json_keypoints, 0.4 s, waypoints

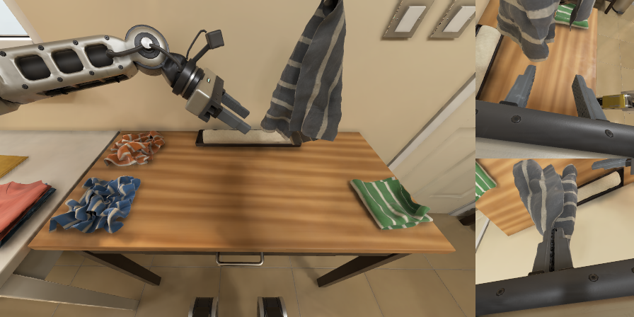R 447 -144 1262, 29 0 -96, 20 98 5, 3. L 445 -13 1049, 0 -78 -63, -100 0 1, 51. Base. Head 0 46. Camera 121 0 1258, 70 0 -72, 0 -100 0
{"right": {"points": [412.2, -143.7, 1376.4, 444.7, -155.3, 1260.9, 449.1, -133.3, 1262.1]}, "left": {"points": [445.5, 80.4, 1124.3, 409.3, -13.2, 1049.5, 480.6, -13.2, 1049.0]}, "base": [0.0, 0.0, 0.000], "head": [0.000, 0.799]}

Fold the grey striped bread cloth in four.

{"right": {"points": [412.2, -143.7, 1376.3, 444.7, -155.2, 1260.8, 449.1, -133.6, 1262.0]}, "left": {"points": [443.6, 59.4, 1122.9, 407.3, -37.6, 1052.7, 478.5, -37.7, 1052.1]}}
